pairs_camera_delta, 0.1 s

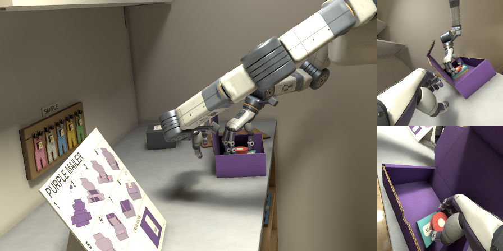R 178 83 1700, 7 97 23, -91 16 -39, 47, tips 15 12 124, 21 72 126, 4 77 125, -12 71 122, -28 90 109. L 38 67 1489, 20 72 67, -20 70 -69, 38, tips 15 -20 125, 21 -73 126, 4 -73 125, -12 -74 121, -27 -76 109. Base. Camera 1335, -8 -97 -23

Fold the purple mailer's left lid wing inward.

R: position x=+3 y=+10 z=+4 rotation rx=+0.3 ry=+0.0 rz=-0.5 grip=-15 thumb thumb_x=+1 thumb_y=+20 thumb_z=-3 index index_x=-1 index_y=-11 index_z=-2 middle middle_x=-1 middle_y=-2 middle_z=+0 ring ring_x=+0 ring_y=-2 ring_z=-1 little little_x=+0 little_y=+0 little_z=+0 | L: position x=+6 y=+1 z=-3 rotation rx=+0.2 ry=-0.9 rz=-0.6 grip=+1 thumb thumb_x=+0 thumb_y=+0 thumb_z=+0 middle middle_x=+0 middle_y=+0 middle_z=+1 ring ring_x=+0 ring_y=+0 ring_z=+0 little little_x=+0 little_y=+0 little_z=+0
